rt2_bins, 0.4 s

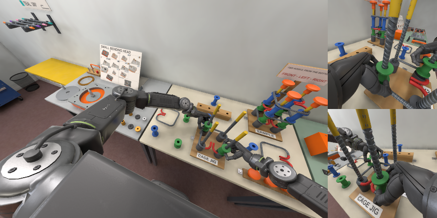R 410 -165 93, -16 75 -64, 98 21 0, 23, tips 13 14 91, 14 64 91, 5 36 61, -8 34 51, -18 33 48. L 508 -71 91, -45 -56 -70, -78 62 1, 24, tips 14 -14 91, 13 -64 92, 5 -36 60, -8 -34 52, -18 -33 47. Base. Camera 124 29 641, 58 25 -78, 40 -92 0

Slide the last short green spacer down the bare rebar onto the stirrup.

0 136 94 138 128 128 127 181 128 128 128 128 128 128 128 128 129 128 128 129 128 128 128 143 163 135 127 128 125 182 128 127 128 128 128 128 128 128 128 128 128 130 127 128 129 128 128 128
